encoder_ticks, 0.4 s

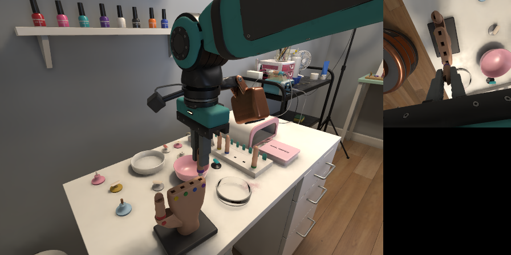R joints 4 4 101 0 74 95, 693 -42 200, 0 0 -100, 99 -15 0, 14. Camera 440 208 435, 68 -60 -42, -67 -74 -1
2090,2098,3198,2046,2895,3128,14

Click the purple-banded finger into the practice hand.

2090,2102,3216,2046,2873,3128,0
